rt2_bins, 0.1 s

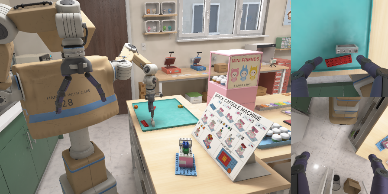R 343 -56 418, 0 0 -100, 0 100 0, 126, tips 0 -74 146, 0 74 147. L -35 513 88, 0 0 -100, 89 -46 0, 75, tips 0 46 146, 0 -46 147. Base. Camera 931 -229 629, -77 55 -33, 60 80 -4

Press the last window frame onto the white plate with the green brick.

0 129 128 128 128 128 128 0 128 128 128 128 128 128 128 128 128 128 128 128 102 128 128 128 128 128 128 134 125 128
